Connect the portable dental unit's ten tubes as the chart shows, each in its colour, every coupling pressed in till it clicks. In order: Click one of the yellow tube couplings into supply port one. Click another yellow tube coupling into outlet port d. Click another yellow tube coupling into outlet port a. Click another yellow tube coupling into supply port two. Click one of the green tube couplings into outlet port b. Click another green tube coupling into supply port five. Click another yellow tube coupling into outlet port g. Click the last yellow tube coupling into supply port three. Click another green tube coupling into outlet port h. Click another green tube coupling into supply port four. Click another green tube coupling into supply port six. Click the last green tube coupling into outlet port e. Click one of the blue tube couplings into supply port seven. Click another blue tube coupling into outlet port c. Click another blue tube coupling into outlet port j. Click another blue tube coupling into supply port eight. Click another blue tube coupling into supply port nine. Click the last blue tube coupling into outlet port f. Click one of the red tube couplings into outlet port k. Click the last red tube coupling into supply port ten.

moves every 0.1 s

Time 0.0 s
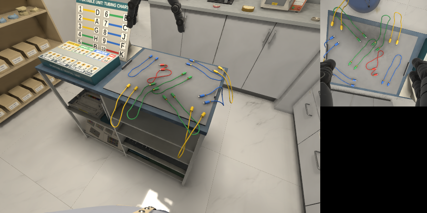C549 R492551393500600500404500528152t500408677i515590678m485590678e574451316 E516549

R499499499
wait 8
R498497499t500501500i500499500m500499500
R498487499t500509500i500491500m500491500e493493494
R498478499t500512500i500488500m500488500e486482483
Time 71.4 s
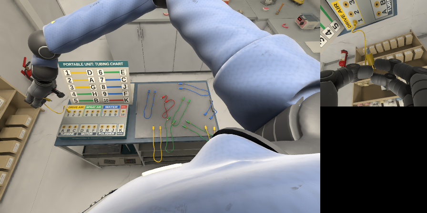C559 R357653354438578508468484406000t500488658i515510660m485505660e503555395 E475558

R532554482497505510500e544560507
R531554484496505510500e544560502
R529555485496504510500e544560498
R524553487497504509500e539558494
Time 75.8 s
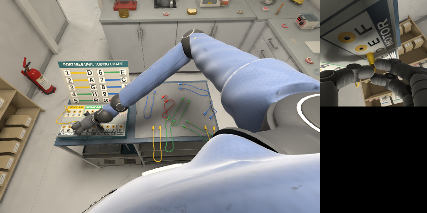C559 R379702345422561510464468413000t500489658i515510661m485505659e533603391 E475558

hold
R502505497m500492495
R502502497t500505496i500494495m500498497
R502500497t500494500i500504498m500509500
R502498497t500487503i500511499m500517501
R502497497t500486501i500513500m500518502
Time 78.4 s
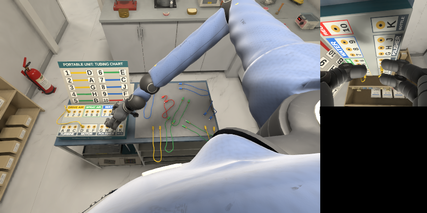C559 R431688349435576508489501401025t500476659i515523660m485523660e567573399 E475558

R560499501511486490500e539470498
R560500501510485490500e538471495
R560501500509485489500
R560502498509485489500
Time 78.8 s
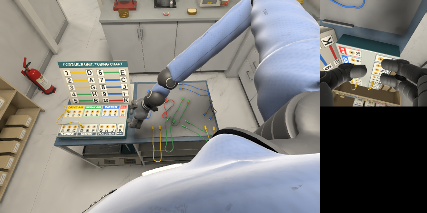C559 R459689350445583507513516402025t500476659i515523660m485523660e585561397 E475558

R559504496508484489500e539480490
R559506494508484489500e537482489
R559507493508484490500e538485486
R559507491507483490500e539487484
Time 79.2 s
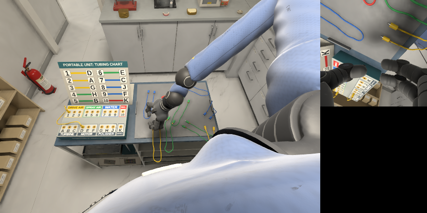C559 R485692348456589506539525411025t500476659i515523660m485523660e602555392 E475558

R560508490506483490500e540489481
R559507490506483490500
R559508490506483489500
R559508490505483489500
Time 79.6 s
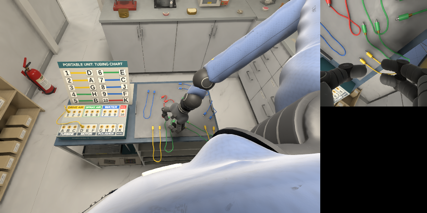C559 R512695344468594504563525427025t500476659i515523660m485523660e620551383 E475558

R559508491504483490500
R559508491504482490500e549503463
R560509490504482490500e552506459
R560509490503482491500e548505455
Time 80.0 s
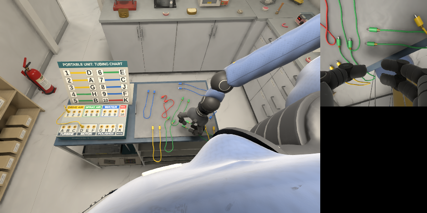C559 R539699341479598503583519448025t500476659i515523660m485523660e641552367 E475558

R559508490502482490500e547505454
R556508491502482490500e543507453
R554509491501483491500e539509450
R551510492500485492500e532509452
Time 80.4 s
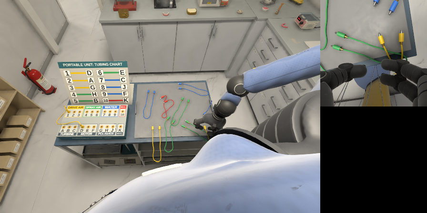C559 R563704338491600501596509473025t500476659i515523660m485523660e660555345 E475558

R547511492500486492500
R538514494501488493500
R525519496500491495500
R512515498500495497500
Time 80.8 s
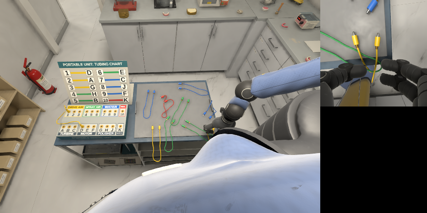C559 R578711336499600500599501488025t500476659i515523660m485523660e666557336 E475558

R504506499
hold
hold
hold
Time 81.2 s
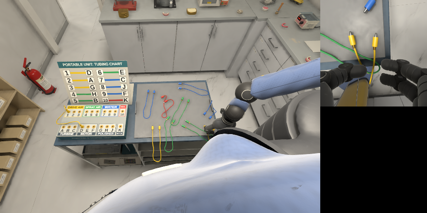C559 R579712336499600500599501489025t500476659i515523660m485523660e666557336 E475558

hold
R499499500
hold
hold
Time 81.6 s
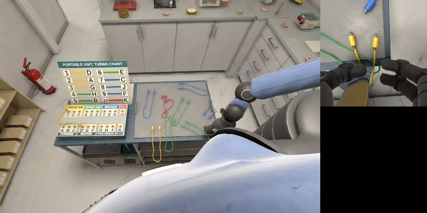C559 R578712336499600500599501489025t500476659i515523660m485523660e666557336 E475558

R499499500
R500504505500501499500
R500509511500502499500e496504506
R500513514500503500500e497506504
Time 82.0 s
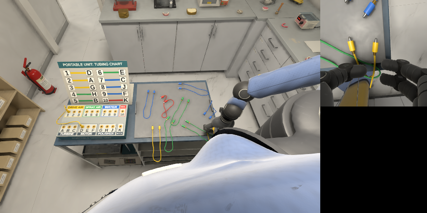C559 R579715339500600500599500487025t500476659i515523660m485523660e664558339 E475558

R501517515500503500500e497507506
R501515509e495507506
R500511502e498505503
R500507498e499504500
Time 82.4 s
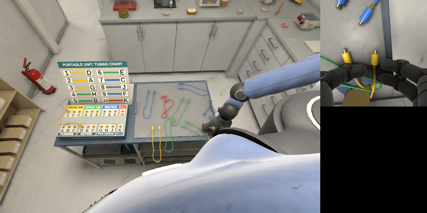C559 R579722343500600500599500485025t500476659i515523660m485523660e662561342 E475558

R499504499e502503498
hold
hold
R500501499
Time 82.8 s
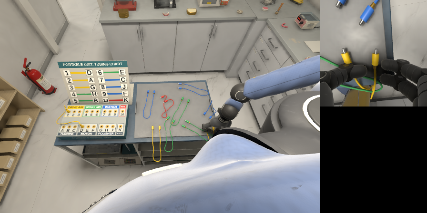C559 R579722343499600500599501485024t500476658i515523660m485523660e662562342 E475558

hold
hold
R500500499t500504501i500495500m500495500
R500499499
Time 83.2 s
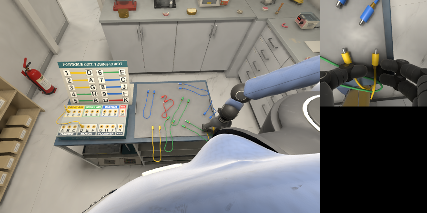C559 R579722343499600500599501485019t500479659i515520660m485520660e662562342 E475558

Rt500504500i500495500m500495500
Rt500504500i500495500m500495500
Ri500495500m500495500
R500499499t500503500i500495500m500495500
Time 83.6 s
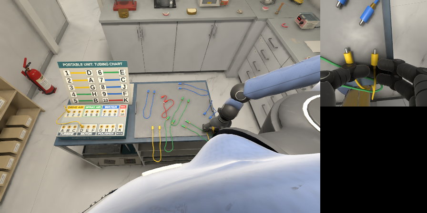C559 R579722343499600500599501485011t500482659i515515660m485515660e662562342 E475558

Rt500504500i500499500m500495500
Rt500504500i500501500m500495500
Rt500504500m500495500
Rt500504500m500495500
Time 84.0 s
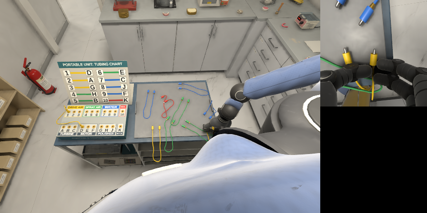C559 R579722343500600500599500485004t500486659i515515660m485510660e662562342 E475558

Rt500504500m500495500
Rt500499500m500495500
R500497499m500494500
R500495499t500503498i500497499m500497498e504500493
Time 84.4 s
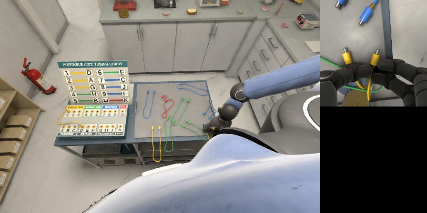C559 R579721343500600500599500485002t500486659i515515660m485505661e662562342 E475558

R499492499e508499490
R499489498t500505498i500496499e508498489
R499484499i500497498m500498498
R499481499t500505497i500496498
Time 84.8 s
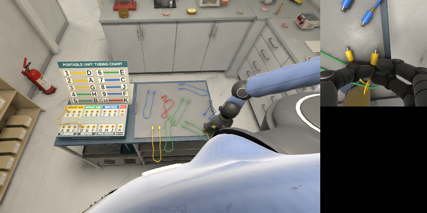C559 R579716343500600500599500485000t500488659i515514660m485506660e665561338 E475558

R500483499m500497498
R500486499t500505497
R499492500t500506497i500496498m500496498
R499497499i500495498
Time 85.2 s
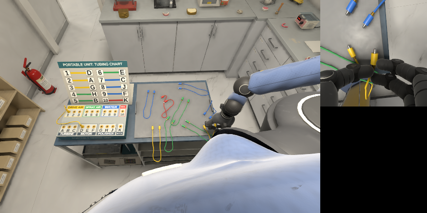C559 R579711343500600500599500485000t500489659i515514660m485506660e667559335 E475558

Rt500505497i500496498
Rt500505497
hold
hold
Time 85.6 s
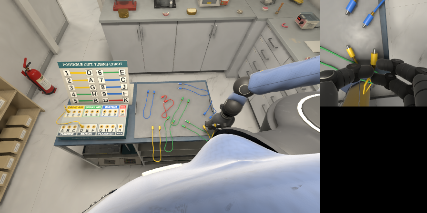C559 R579712343500600500599500485000t500489659i515513659m485505660e667559335 E475558

hold
hold
hold
R499485499
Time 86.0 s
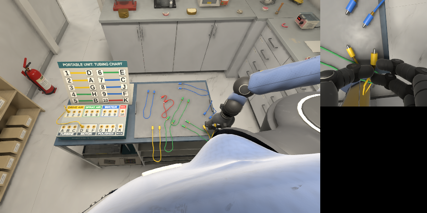C559 R579711343500600500599500485000t500489659i515513659m485505660e667559335 E475558

R499467500500501500500
R499443502500503502500t500506496i500495498
R498425506501506504500t500507496i500494498m500495497
R499428508502509507500t500508495i500493497m500494497
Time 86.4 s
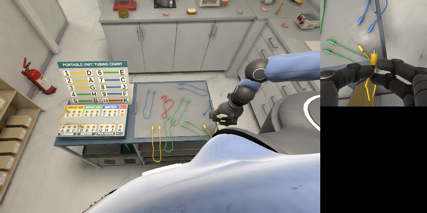C559 R578685345495600502597505478000t500489659i515513660m485505660e675551320 E475558

R500440510502510511500t500509494i500492496m500493496
R499446513503511513500t500511493i500491495m500492495
R499442515503513514500t500512492i500490495m500492495e518490427
R498433518502514517500e514494424
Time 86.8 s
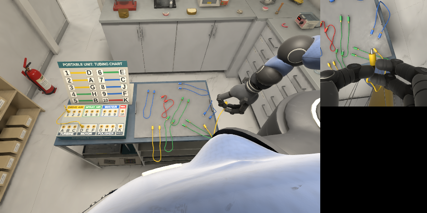C559 R578659352476597508589525462000t500490659i515512659m485505659e684544292 E475558

R498425519501516518500m500491495e510499427
R498417521500518519500e505502436
R497410522499519519500e502507447
R497406519497519517500e501507463
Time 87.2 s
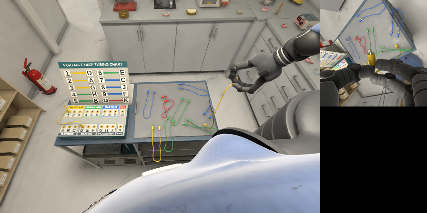C559 R577622361455588518566546440000t500490659i515512659m485504659e687545266 E475558

R496409512494519515500e501508477
R480425506490518512500e500503506
R461447501485516510500e499501536
R445471501482514507500e497499561
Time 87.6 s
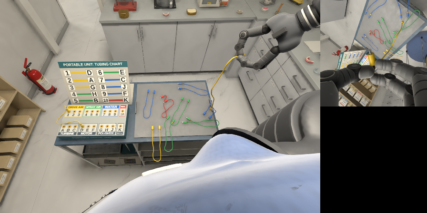C559 R566593363447583517539542418000t500490659i515511659m485504659e686547270 E475558

R437488501480512506500e493497571
R435497500480510505500e489499574
R439498498481510503500
R442498497482510502500
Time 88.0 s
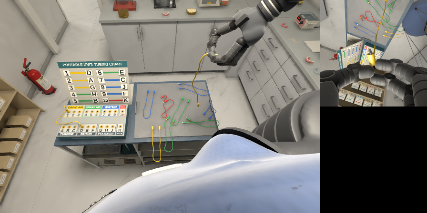C559 R539592362444583501522517404000t500490659i515511659m485504659e681546304 E475558

R444498496483509501500
R447497496484509499500
R448498496484509498500
R449499497485509498500
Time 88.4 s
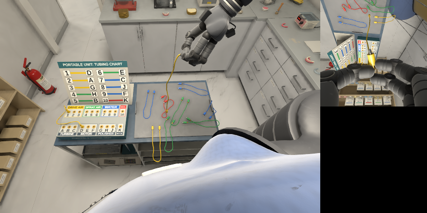C559 R516592360445583488508491401000t500490659i515511659m485504659e666545337 E475558

R449498497486509497500
R449498496486509497500e460500551
R449498496486509496500e457499548
R449499496487510495500e454500546
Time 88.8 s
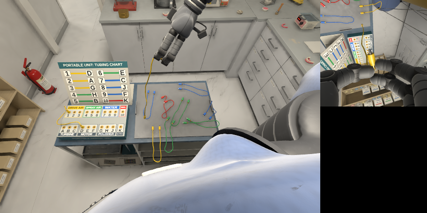C559 R493592359449583477493469405000t500490659i515511659m485504659e645546363 E475558

R448499497487510494500e450503545
R446498496488509494500e448501543
R445498496490507494500
R444497496491506495500
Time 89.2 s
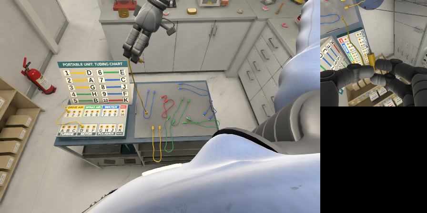C559 R470591358453583468478454414000t500490659i515511659m485504659e619545383 E475558

R442499496493504495500
R441499495495502496500e438499528
R439500495496500497500t500512492e438497524
R438507496497499498500
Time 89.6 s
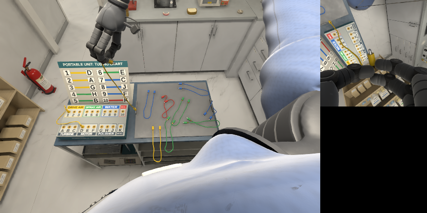C559 R443592356459583462473449419000t500490659i515511659m485504659e589544396 E475558

R440517496498499498500
R459533496501501501500i500491496
R477547497505503506500
R475554499509504509500e498538499
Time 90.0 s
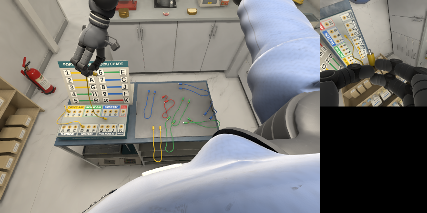C559 R427609355456582464473450418000t500490659i515511659m485504659e572553401 E475558

R460557500510504509500m500491495e483539500
R441556500510504509500e466539501
R430555500509504509500
R428552501509505509500
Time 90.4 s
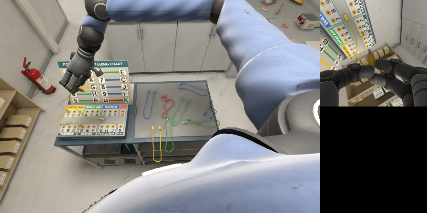C559 R399634356445580477475457413000t500490659i515511659m485504660e554569401 E475558

R430551501510505510500
R431553500511505511500e458547488
R431556498512506512500e459549484
R431556491513506513500
